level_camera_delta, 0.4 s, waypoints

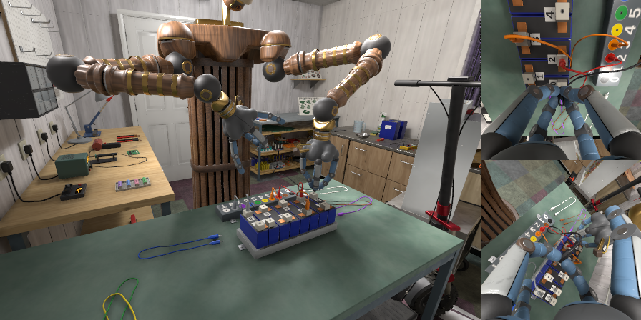R 78 227 816, 62 71 34, 47 1 -88, 6, tips 0 -12 162, 116 0 177, 0 13 162, -116 0 177. L 292 379 817, 0 100 1, -95 -1 32, 6, tips 0 11 179, 13 -2 180, -1 -15 181, -13 1 179. Base. Camera 529, 0 33 94, 100 -1 0

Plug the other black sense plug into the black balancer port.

R500500500500500500494t500510492i500500500m500485488r500500500 L498505502500500500494t500480488i470502480m501533478r529499480 B500500500
